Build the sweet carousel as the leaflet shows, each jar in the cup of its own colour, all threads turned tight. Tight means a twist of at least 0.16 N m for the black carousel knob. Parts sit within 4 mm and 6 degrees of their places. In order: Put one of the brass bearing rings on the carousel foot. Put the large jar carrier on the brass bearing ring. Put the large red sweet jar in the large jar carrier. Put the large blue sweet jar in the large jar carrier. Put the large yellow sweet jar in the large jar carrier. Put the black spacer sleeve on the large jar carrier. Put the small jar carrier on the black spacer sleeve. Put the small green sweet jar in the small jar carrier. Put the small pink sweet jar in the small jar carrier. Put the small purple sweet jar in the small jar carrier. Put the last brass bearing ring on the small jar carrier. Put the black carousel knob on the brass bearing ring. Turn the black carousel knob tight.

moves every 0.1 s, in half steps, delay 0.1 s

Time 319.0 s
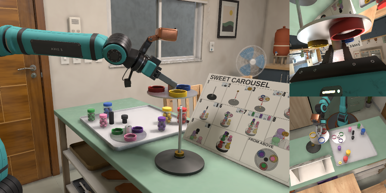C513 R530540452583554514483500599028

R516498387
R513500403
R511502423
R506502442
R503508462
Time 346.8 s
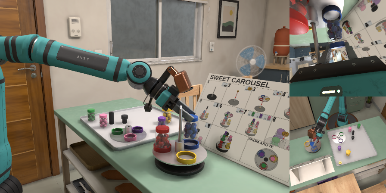C513 R544565437578558476529500596045

R496520501
R496520501
R496522501
R498522501
R498520501
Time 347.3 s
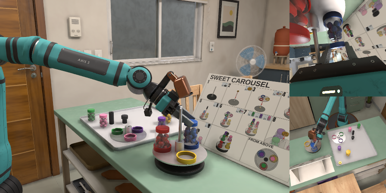C513 R544570437578558476529500596045

R498514501
R496508501
hold
hold
hold
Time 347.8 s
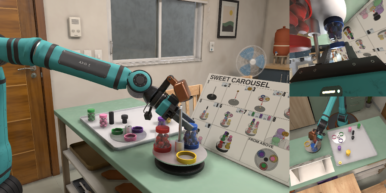C513 R544573437578558476529500596045

R498498501500498500510
R498498501500498500508
hold
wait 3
R485488506
R473476514499498498500
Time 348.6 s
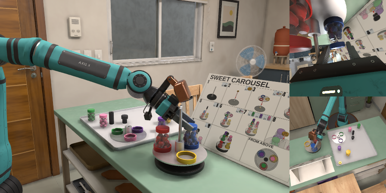C513 R544573437578558477528500596053

R451458540499496498500
R436444567499492498500
R433442599499488498500
R437444624499484498513
R450454639499484498500
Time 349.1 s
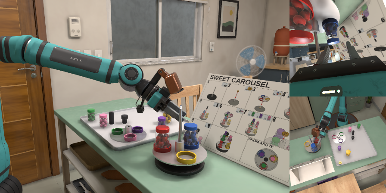C513 R536566445579557479525500597053

R464462651501482498500
R475472657502482498500
R485482660502482498500
R491490662500482498500
R498496664500482498500
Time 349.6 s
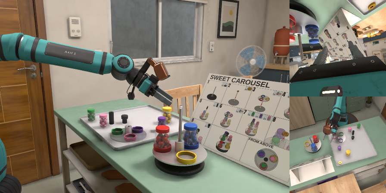C513 R529559473582556488515500599066

R503506663502482498500
R507514662502480498500
R511524658502480496500
R513532651500480496500
R514542632500482496500
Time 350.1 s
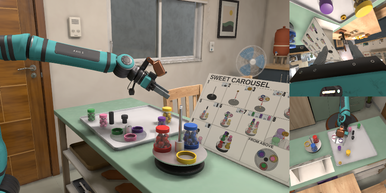C513 R529561503584555497503500600066

R511548608500484498500
R507548572502486498500
R504542544
R501530522
R499520510500496500500
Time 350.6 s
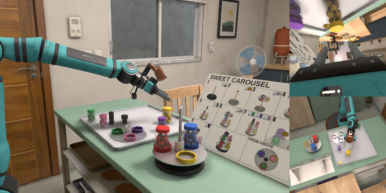C513 R532569523584553505493500600066

R500510504
hold
hold
hold
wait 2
R498498498
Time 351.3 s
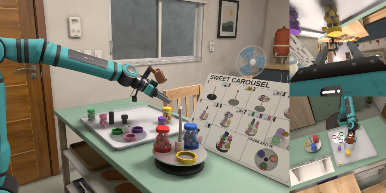C513 R532572525584553507492500600066

R498498496
hold
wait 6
R498510500
R498524502
R498540502
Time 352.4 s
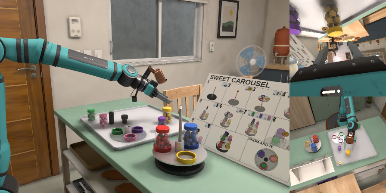C513 R532572524584553507492500600066

R498546502
R498544500
R498534498
R498522498
R498512498
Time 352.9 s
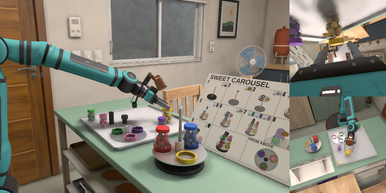C513 R532580525584553507492500600066

hold
hold
hold
R498498500500500500460
R498498500500500500460
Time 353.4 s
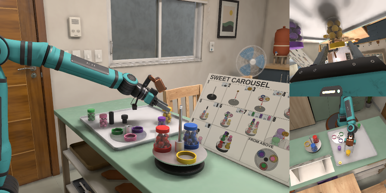C513 R532582525584553507492500600066

R498498500500500500460
R498498500500500500460
R498498500502500500490
R498498500502500500490
R498498500500500500490
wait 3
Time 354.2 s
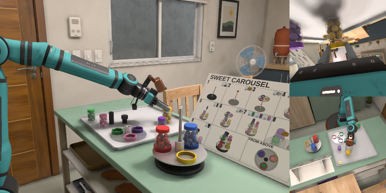C513 R532582525584553507492500600044

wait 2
R498484498
R496466496
R493432485502502500500
R486402473
R480380454500504498500
R471374438
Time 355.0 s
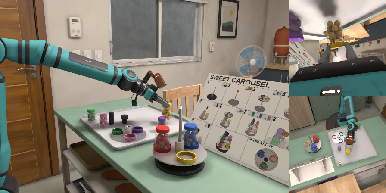C513 R531575523584554507492500600044

R466378419500504498500
R460386405500504500500
R457398393500506500500
R457406385
R454418379500506500500
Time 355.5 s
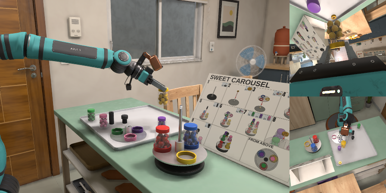C513 R525553508585553505495500600044

R456426374
R457436368500506500500
R459442362
R460450359498506498500
R463458357498506498500
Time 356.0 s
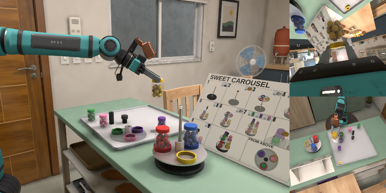C513 R517539484585553502498499600044

R467468353
R474480352500506500500
R481492348500506500500
R490502348500508500500
R501516350
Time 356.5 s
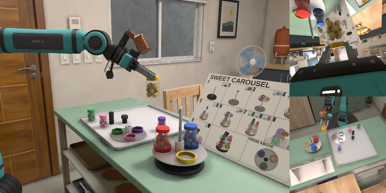C513 R512534456585553500501500600044

R512530354500508500500
R529548361
R542564373498506500500
R560580390498506500500
R572588407
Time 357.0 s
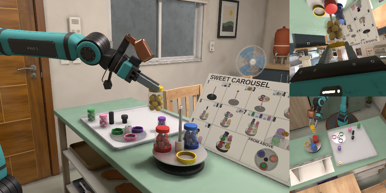C513 R514538431585553497504499600044

R579592428500506500500
R581590447
R572580466
R561566480
R545548489
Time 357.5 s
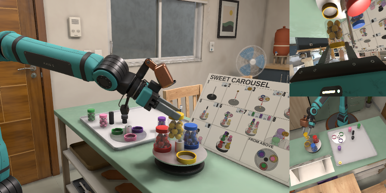C513 R530557415584553494507500600044

R532532496
R518518499
hold
hold
hold
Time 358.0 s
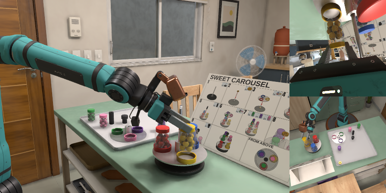C513 R537565413584553494507500600044

hold
hold
hold
R496496502
hold
hold
hold
R498496502
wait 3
R496504502
R496512502
R498518502
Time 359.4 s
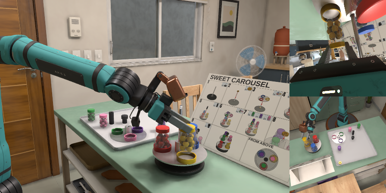C513 R537565414584553494507500600044

R498520500
R498520500
R496522500
R496522502
R496520502
